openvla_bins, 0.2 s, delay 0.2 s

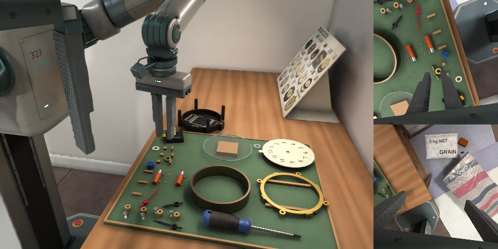R -157 38 265, 0 88 48, -74 33 -59, 128. L -57 21 784, 0 87 50, -91 -20 35, 22. Base. Camera 508, 0 -88 -48

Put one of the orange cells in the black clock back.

128 128 128 128 128 128 255 126 146 132 129 120 125 43 128 128 128
